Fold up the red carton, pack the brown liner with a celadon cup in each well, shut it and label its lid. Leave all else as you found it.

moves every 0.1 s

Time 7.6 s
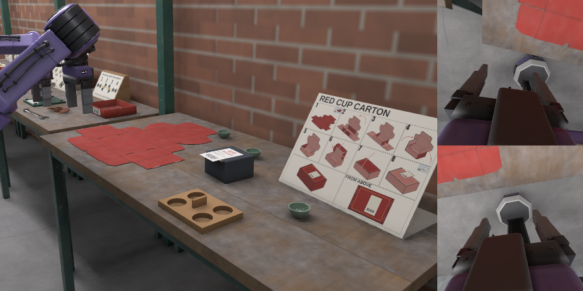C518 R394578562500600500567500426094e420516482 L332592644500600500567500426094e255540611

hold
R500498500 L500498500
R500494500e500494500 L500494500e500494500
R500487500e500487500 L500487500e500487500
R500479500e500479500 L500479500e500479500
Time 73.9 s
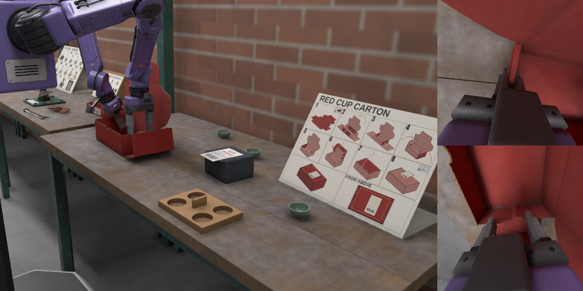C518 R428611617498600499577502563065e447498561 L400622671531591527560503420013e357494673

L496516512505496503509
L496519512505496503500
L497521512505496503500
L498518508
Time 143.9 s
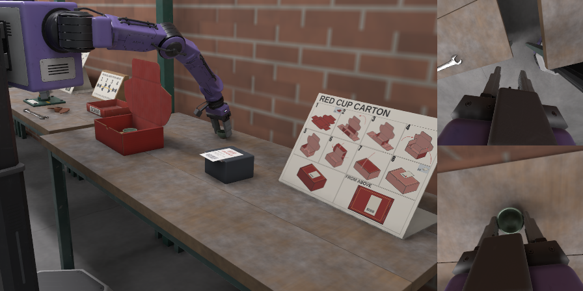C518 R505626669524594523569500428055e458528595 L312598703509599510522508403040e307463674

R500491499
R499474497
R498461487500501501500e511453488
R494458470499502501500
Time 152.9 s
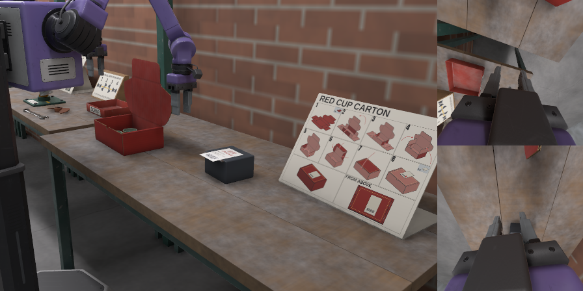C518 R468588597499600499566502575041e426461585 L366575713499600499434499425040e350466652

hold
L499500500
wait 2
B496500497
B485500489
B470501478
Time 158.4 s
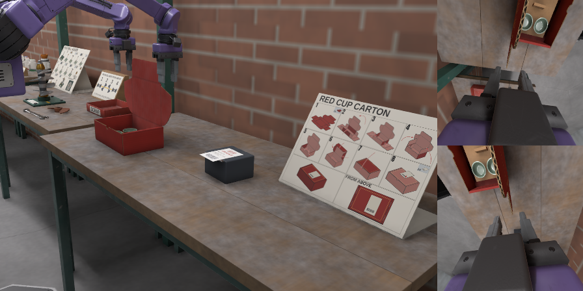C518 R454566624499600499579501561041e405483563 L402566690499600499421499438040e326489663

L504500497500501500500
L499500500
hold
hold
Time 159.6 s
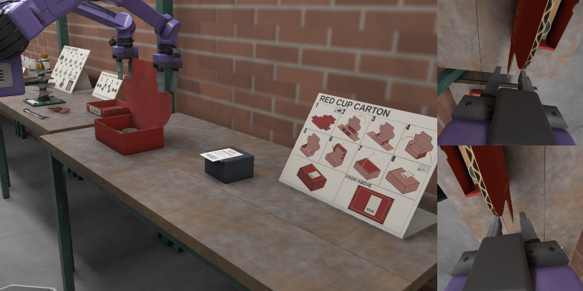C518 R453577625498600498580503560041e406488565 L403577691498600498421497439040e329494664

R500527500 L499527500e509507499
R499512499500500500500 L499512498500500500500e511495490
Le515487483
Le516486480
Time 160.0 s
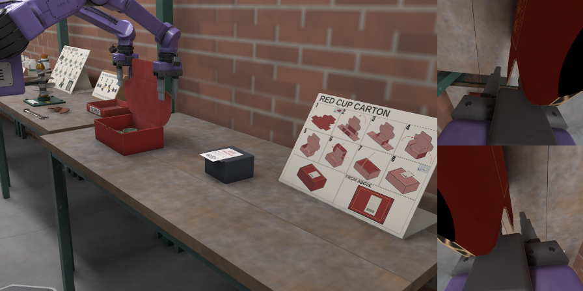C518 R453582625498600498580503560041e407492566 L403582691498600498421497439040e333494662

L500499501e516487479
Le516490479
R500500500e507500494
Re516501488 L500499500
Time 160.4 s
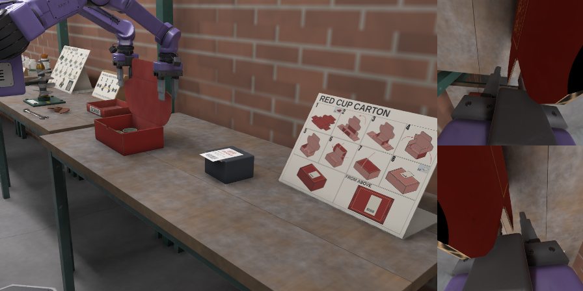C518 R453582625498600498580503560041e408492566 L403582691498600498421497439040e338490655

Re523503483
Re524505482
Re524508482
Re524510481
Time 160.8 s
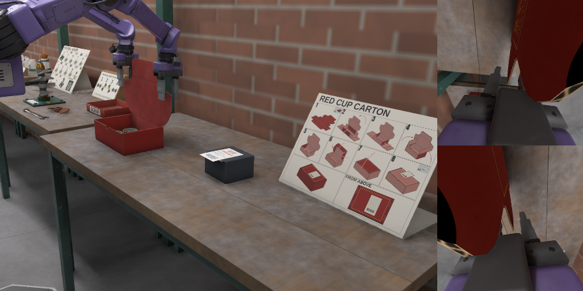C518 R453582625498600498580503560041e415493560 L403582691498600498421497439040e338490654

Re524514482
Re523516481
R500500500e521519483
Re520521484
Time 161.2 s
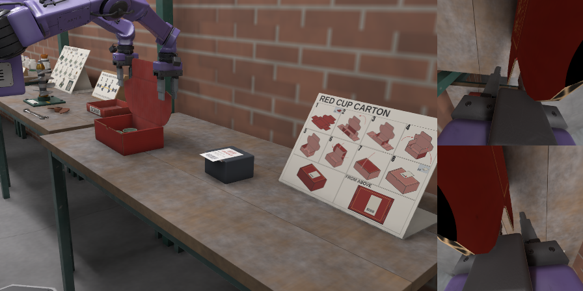C518 R453582625498600498580503560041e423498553 L403582691498600498421497439040e338490654

Re518524485
Re516525486
Re514528488
R499500500e512529488
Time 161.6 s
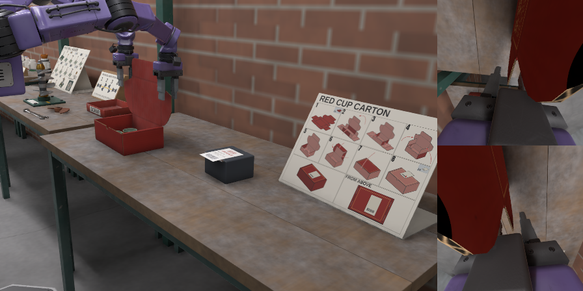C518 R453582625498600498580503560041e429507549 L403582691498600498421497439040e338490654

Re510530492
Re508532493
R500500500e506533494
Re502534497
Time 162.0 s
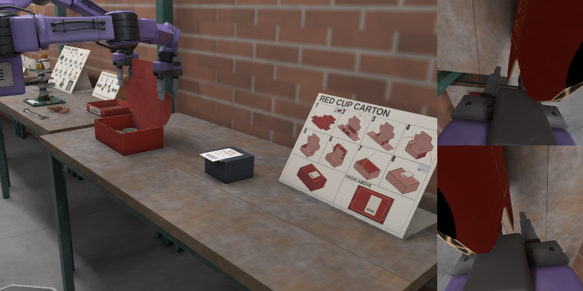C518 R453582625498600498580503560041e432517546 L403582691498600498421497439040e338490654

Re500534499
R500500500500500500460e498535500 L500500500500500500460
Re498529501
hold
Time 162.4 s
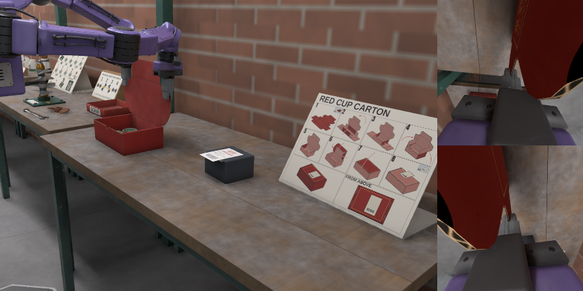C518 R453581625498600498580503560002e432528545 L403581691498600498421497439002e338490654

hold
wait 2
R499502500500502500500 L499500499500499500500
R497501498500508500500 L497500497500492501500
R493501496499517500500 L494500494500483501500
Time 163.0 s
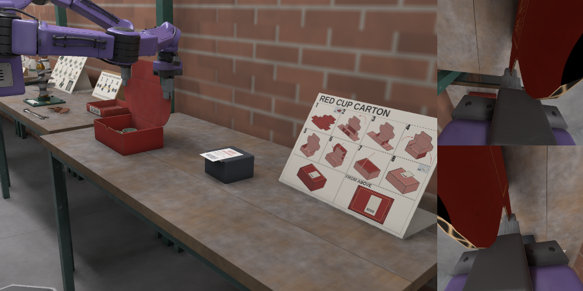C518 R453581625498600499581502559002e432528545 L403581691498600498421498438002e338489654

R488501494499529500500e505497491 L491500490501470501500
R483501494499540500500e505496489 L490500485501459501500
R478501495498549500500e504494491 L490500480501450502500
R475501498498554500500e503490496 L492500477501445502500
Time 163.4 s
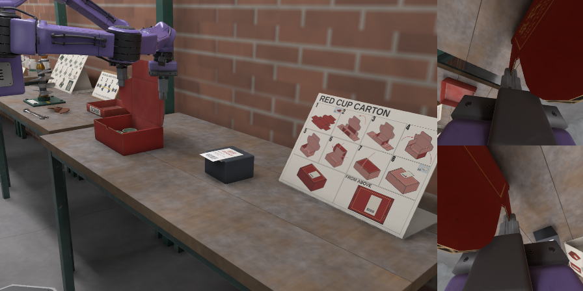C518 R448581623498600499598502520002e434527541 L399581686499600499455499411002e338483650

R474501502498556500500e501488501 L496500475501443503500
R474501506498556500500e499486504 L499500475501443503500e514490466
R475501509499555499500e497486508 L502500475501444502500e515493466
R477502510500551498500e497487508 L504501476501448500500e513494466
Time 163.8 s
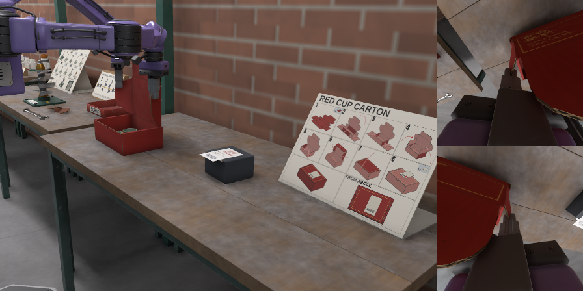C518 R441581624498600499592501462002e434522541 L398581679499600499513499401002e342479639

R479503509502544497500e498490504 L504502479502455497500e509493470
R481505506505535495500e501492498 L501504482503465494500e503490477
R482508501508523491500e505495489 L496507485506477490500e494484482
R483511495511512487500 L490510485509487486500e489480484
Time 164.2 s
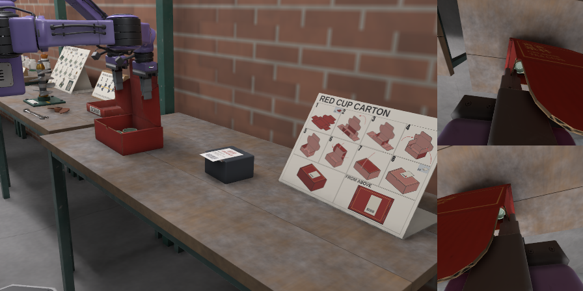C518 R434582626504600502562500421002e434519541 L399582672504600503560500420002e343475630

R482516489514505482500 L485515485513494482500
R481520486516501479500 L482519485515498480500
R481524484518499476500e507507478 L480523485518500478500e493491493
R482527485518498475500e504513485 L480525487519502477500e496500509
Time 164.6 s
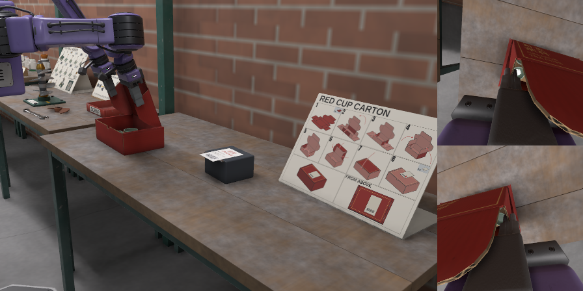C518 R428588622529593521556501417002e437519533 L394588666529593523566498425002e339468625

R483530486519498474500e502520492 L481528489520502477500e506513517
R485531488519498474500e499524501 L483529490520502477500e518527520
R488531490518499476500e496529506 L487529492519501478500e527540520
R491529492517499479500 L491527493516500480500e528547521
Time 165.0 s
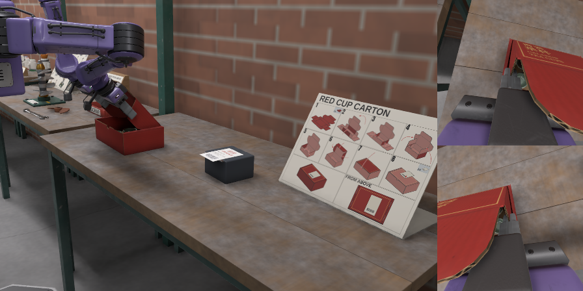C518 R423596619552576539559502419002e438527531 L388597663552575541563498423002e344476631

R494524495514500483500 L495522495513500484500e523546520
R495518497510500487500 L496517497509500488500e515537518
R497511498 L497510499505500493500e506524515
R498506499502500496516 L499505499502500497516e500511512
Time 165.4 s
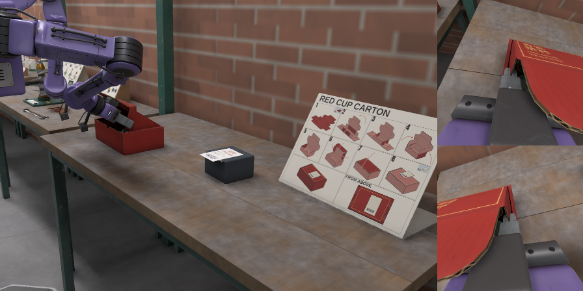C518 R421604617565556551559503420002e435535534 L386604661566556551563497422002e350490637

L499501500e498503507
R499500498 L498499498e498499503
R496496496 L495496496e498495500
R491492492 L490492492
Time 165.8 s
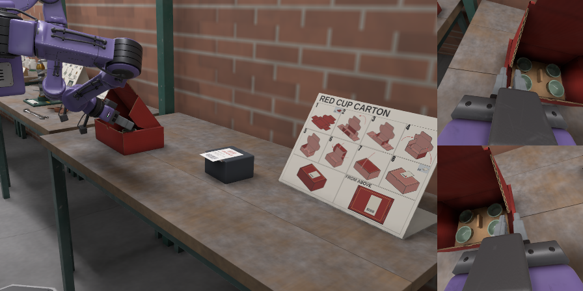C518 R420604616566555551560503420018e435536534 L385604661566555551563498422018e350490638

R484486488 L484486488
R481484485 L480484485
R485487488 L485487488
hold
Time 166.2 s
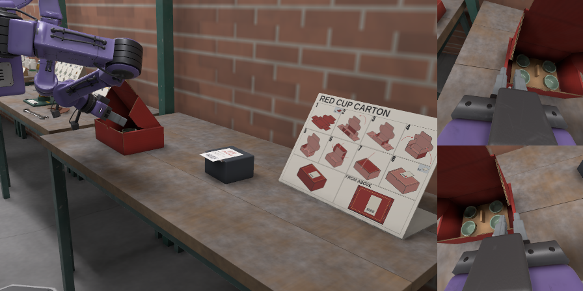C518 R414600612566555551560503420018e436536533 L380599656566555551563497422018e349486636

hold
hold
hold
hold
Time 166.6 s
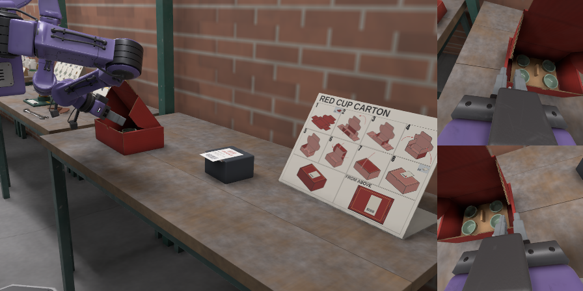C518 R414599612566555551560503420018e436536532 L380599656566555551563497422018e349485636

hold
hold
R501499499499499500532 L500498502499500501482
R507495493491491502500 L496490512495500508500
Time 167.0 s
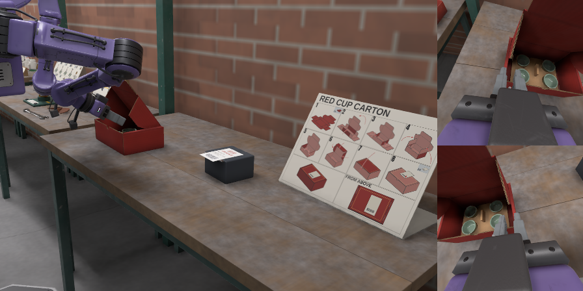C518 R414599612566555551560503420033e436536532 L379599656566555551563498422013e348485636

R513489485481483503500 L491480523490501516500
R518483479473475504500 L488470531484501523500e428438520
R519481477470472505500e510444452 L486465531481502526500e428440502
R518481479469469505500e504451454 L492456525482502523500e443448478
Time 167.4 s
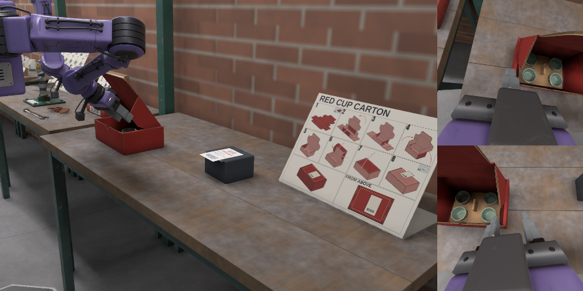C518 R419595606552571548577486438050e440520521 L376591665551575541562500422000e329468641

R517482483470468505500e499459463 L498449519486502518500
R512487489478475503500 L503457512491501511500
R507492495488486502500 L503475506
Le497497494
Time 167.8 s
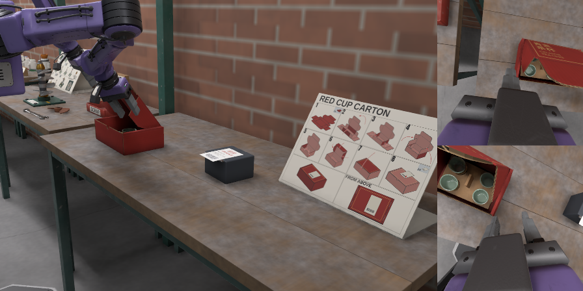C518 R424590601535585540592476470050e440509511 L376577670539587530561500420000e319457630

Le497500502
Le495501506
R500500500 Le495501507
Le493501509
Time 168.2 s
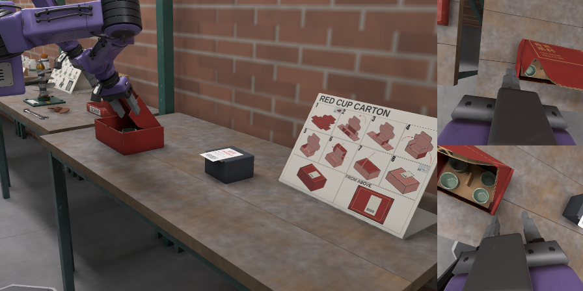C518 R424590601534585539593476470050e439509511 L376577671538588529561500421000e318457631

Le491501512
Le488502517
L500500501e483504523
Le477507532
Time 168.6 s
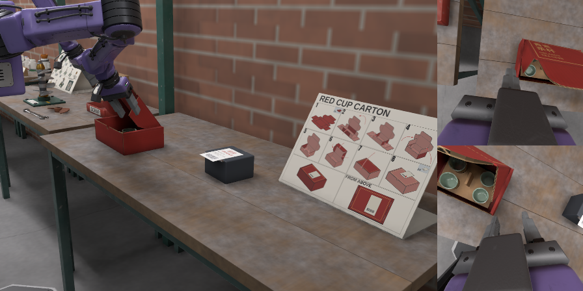C518 R424590601534585539593476470050e439508511 L376577671538588529561500421000e314457636

L500500500e470512539
Le466518545
Le463524547
Le463529546
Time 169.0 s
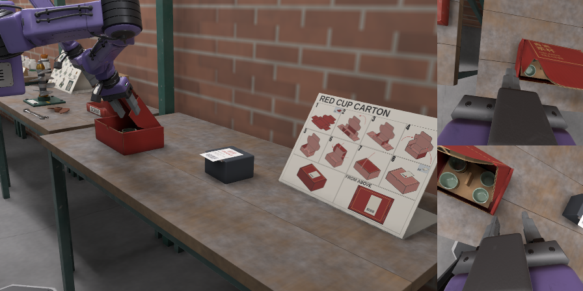C518 R424590601534585539593476470050e440509511 L376577671538588529561500421000e303462651

L500500500e464535544
Le466539541
R500500500500498499540 L501498499e469540536
R503496502503486495500 L507482499500500501500e477524520
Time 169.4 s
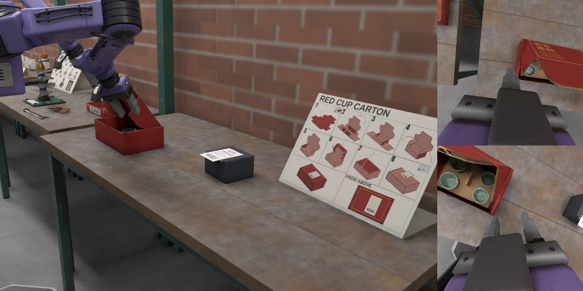C518 R424590601534585539593476471059e440508511 L376577671538588529561500421000e291475665

R505492505507472490500 L514463497499500502500
R506488509510461486500 L524452489498500503500
R504488512512457485500 L531453477497500504500
R502490515512456485500 L538466466497500504500
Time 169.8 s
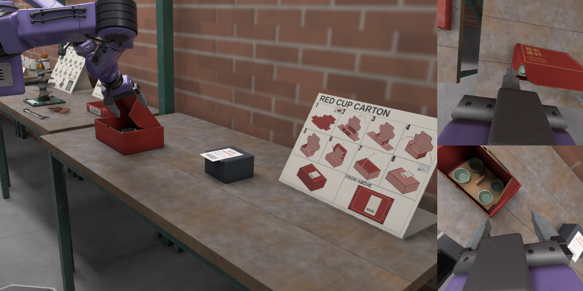C518 R425587604527577558593464504090e439510501 L382563668535589528561501421000e290474664

R500493518512455484500 L540478460497500504500
R498496520512456484500 L542488456497500504500
R497499522511459485500 L541492453497500504500
R497507526508471490500 L542494451497500503500
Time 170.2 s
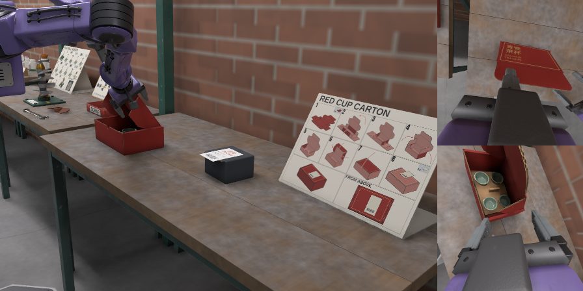C518 R425585611504565576573446542090e438510496 L396557653530592525561501421000e306470659

R499515532 L540495452497500503500
R499519532 L535503458497500502500
R499518527 L526513467497501502500
R499512517 L515521479
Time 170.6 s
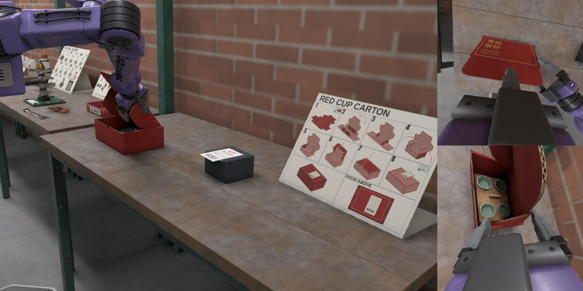C518 R425590621496562579564441549090e440513507 L409557638527594522561501421000e322471652

R499506509500500500460 L505522489e515506495
R499502503500500500460 L500515496500500499500
R499500501500500500460 L498508499
R499500500500500500490
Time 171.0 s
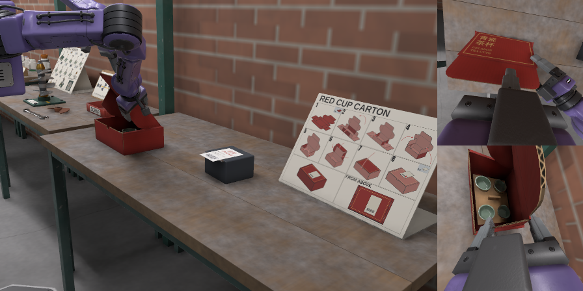C518 R425592623496562579564441549074e440515509 L410563635527594521561501421000e326473651

R499500500500500500490
R500500500500500500490
L499500500
R498502500501500498500 L493505495
R497503499503500497500 L486512490501500499500
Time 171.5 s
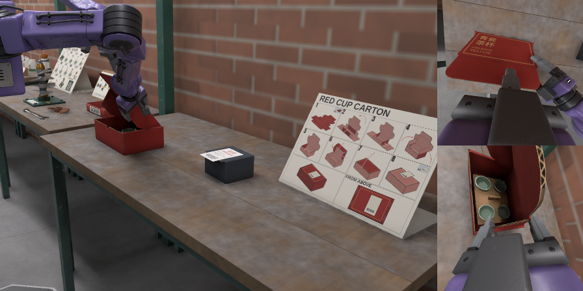C518 R424592623497562579564441549074e440515509 L410564635527594521561500421000e326473651

R496505498504500495500e499529486 L479520485502500498500e499498498
R497506497505500494500e498532484 L477525483503500496500e502495493
R496507497505500494500e497531485 L477532483503500496500
R497507497504500494500e496527488 L480537485504500495500
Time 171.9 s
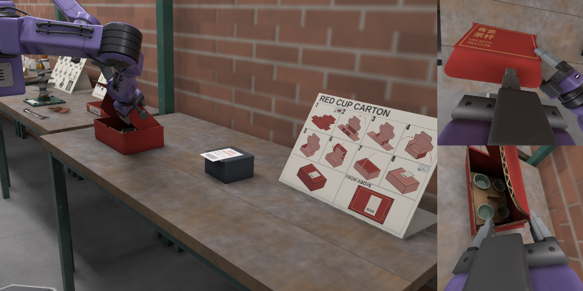C518 R423594622501557582559433545074e440526503 L403571630531592524561500421000e326471649

R497506498504500495500e495525490 L485542489504500494500
R498505498503500496500e495522489 L491543494505500493500
R498505498502500497500 L498540499506500493500
R498503499502499497500 L503536503507500492500
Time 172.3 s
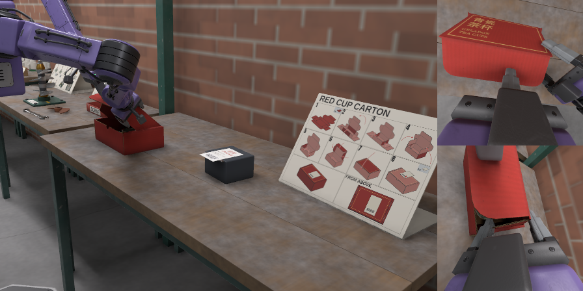C518 R423596621505553585555428542074e438535500 L399585627538588529561500421000e334474644

L508528507507500492500
L511522509507500491500
L514517511506500492500
L516515513506500491500
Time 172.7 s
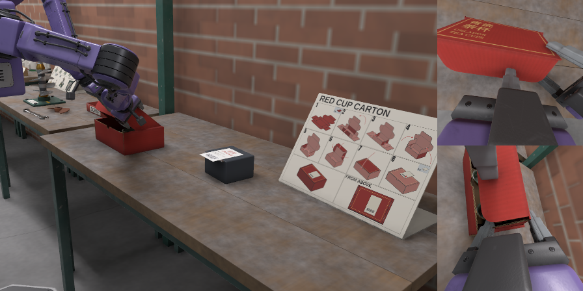C518 R423597621506552585554427541074e437537499 L402593629547580536561500421000e341479640

L518512514507500491500
L519509515508500490500
L519503516508500490500
L518500515508500490500
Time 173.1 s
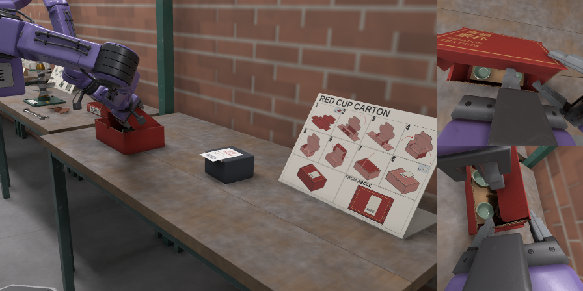C518 R423597622506552585554427541074e438536499 L408596633555572543561500421000e346484638

L516497513507500491500
L514496511506500492500
R498501498 L510496508504500494500
hold
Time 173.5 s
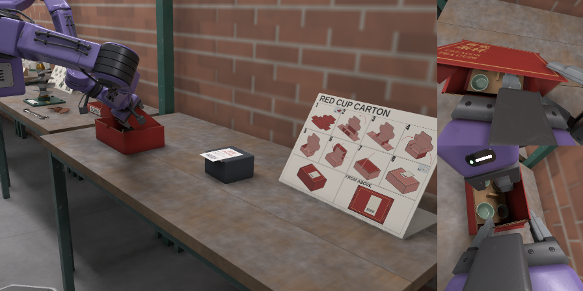C518 R423597622506552585554427541074e438536499 L413596637561564547561500420000e349486636

L497500498498499502500
L488502491494499508500
L481501486491500512500
L478498483491500513500
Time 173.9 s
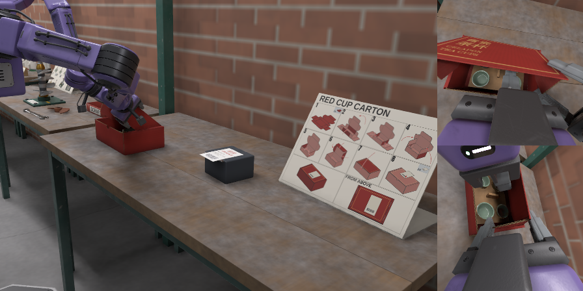C518 R423597621506552585555427541074e437536499 L410596635557570544561500421000e347485637

L479494484493500509500
L481492485496500505500
L487493490
R499500499500499499510 L492496494
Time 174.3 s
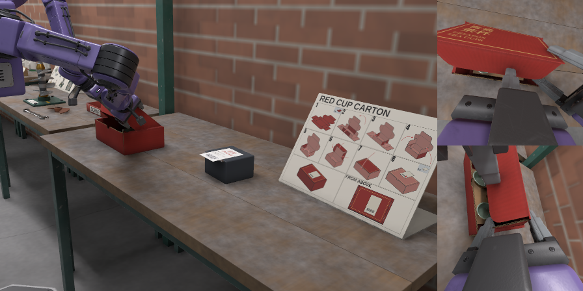C518 R423597621506552585555427541074e437537499 L403594630551576539561500421000e343480639

R499500500499499499508
L499500499
R500501500495495497500e503490505
R499502498491490494500
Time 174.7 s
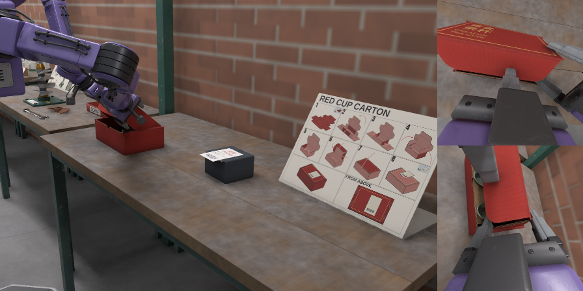C518 R422597621505553585553427543082e438536499 L402594629551577539561500421000e343480638

R501501497488485491500
R503499496487484490500
R506498496486484490500
R506498495486484490500 L500502500
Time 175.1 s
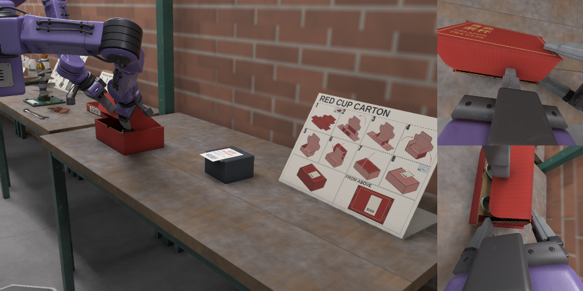C518 R423597620497564577535429561082e440520507 L403594629551577540561500421000e343480638

R505499494486484489500 L499504500
R505501494486485489500 L498507499
R505501495490489492500 L498506499
hold
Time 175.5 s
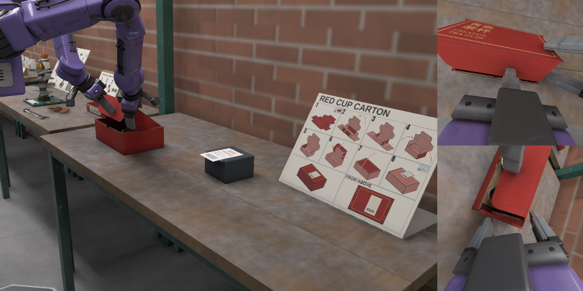C518 R424597618493576565515436576082e436497522 L402595629551576539561500421000e344481638

hold
R500500499499500500500
hold
hold
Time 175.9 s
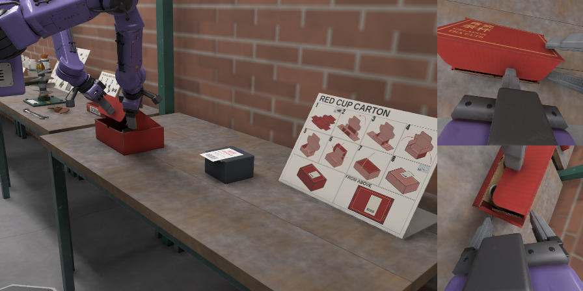C518 R425597618493577564513438577082e434494525 L402595629551577540561500421000e344481638

hold
R500502499498498499500 L502504500
R501503497497496498500 L503508500
R499506495497496497500 L502513500
